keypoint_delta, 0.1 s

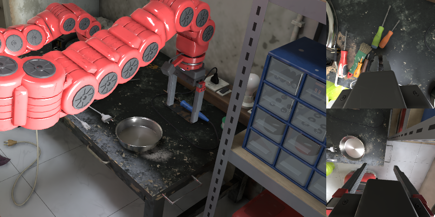R 110 621 872, 0 100 0, 67 0 -74, 80. L -155 775 1276, 15 93 33, 92 -1 -40, 12. Camera 858, 6 58 81, 100 -10 0

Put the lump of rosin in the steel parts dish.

R500500500500500500500500500 L524493455506500490519500495
